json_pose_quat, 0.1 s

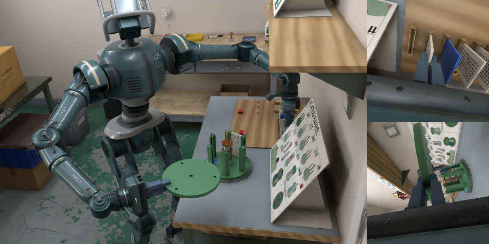R 565 -239 185, 27 96 -2, -1 -2 -100, 12. L 509 437 99, 0 0 -100, -64 76 0, 3. Base. Camera 1310 -680 905, -71 50 -50, 62 78 -8
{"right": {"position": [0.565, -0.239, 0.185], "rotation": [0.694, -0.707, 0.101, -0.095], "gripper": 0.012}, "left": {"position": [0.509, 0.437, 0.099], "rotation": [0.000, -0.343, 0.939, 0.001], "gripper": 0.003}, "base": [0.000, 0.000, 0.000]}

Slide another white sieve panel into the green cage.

{"right": {"position": [0.565, -0.239, 0.186], "rotation": [0.697, -0.704, 0.100, -0.095], "gripper": 0.000}, "left": {"position": [0.509, 0.437, 0.113], "rotation": [0.001, -0.343, 0.939, 0.001], "gripper": 0.000}}
